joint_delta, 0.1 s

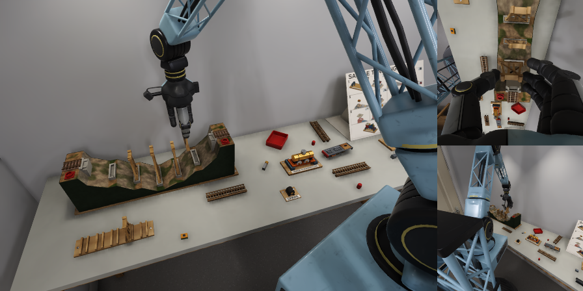R joints -12 31 -2 100 2 49 28, 715 125 246, -1 1 -100, 95 -32 -1, 44, tips 0 -32 177, 30 42 178, 0 35 177, -30 42 178. Torso joints 608. Camera 81 401 731, 64 -42 -65, -57 -82 -4

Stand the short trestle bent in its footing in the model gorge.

R519524498510500465480485t500505499i500501500m500493499r500501500
